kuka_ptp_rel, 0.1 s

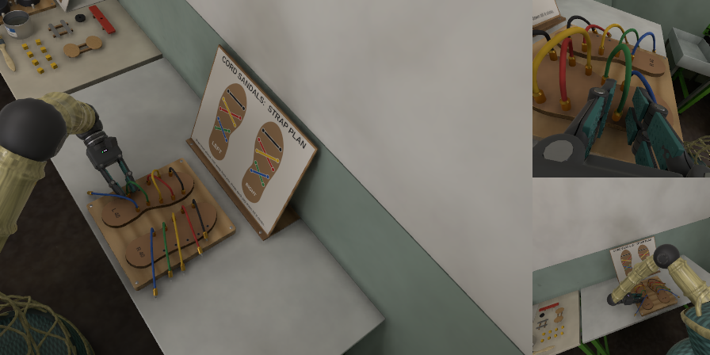R joints 132 -16 44 100 -58 -99 164, 603 53 68, 9 -87 -48, -100 -10 0, 25. Torso joints 514. Base. Camera 456 -715 1206, 37 43 -82, 83 -55 8

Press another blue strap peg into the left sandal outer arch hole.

PTP_REL {A1 0.26, A2 -0.21, A3 1.34, A4 -0.73, A5 0.24, A6 -0.76, A7 -0.23}
